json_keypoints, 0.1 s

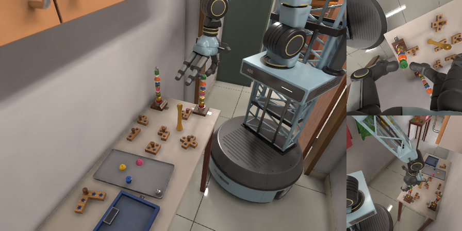R 452 -85 887, 12 5 -99, 99 11 12, 25, tips 0 -25 158, 30 125 157, 0 23 161, -30 124 158. Base. Camera 1022 551 1357, -42 -65 -63, -84 55 -1
{"arm": {"points": [437.7, -90.4, 1005.8, 429.9, -87.4, 884.1, 474.0, -82.5, 889.6], "thumb": [0.0, -25.3, 157.9], "index": [30.3, 124.9, 156.8], "middle": [0.0, 22.7, 160.5], "ring": [-30.3, 123.9, 157.6]}, "base": [0.0, 0.0, 0.000]}

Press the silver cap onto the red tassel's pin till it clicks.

{"arm": {"points": [445.3, -67.6, 1007.8, 437.3, -64.4, 886.0, 481.8, -60.3, 891.5], "thumb": [0.0, -25.7, 157.9], "index": [30.3, 124.8, 157.5], "middle": [0.0, 22.4, 160.3], "ring": [-30.3, 124.5, 157.0]}}
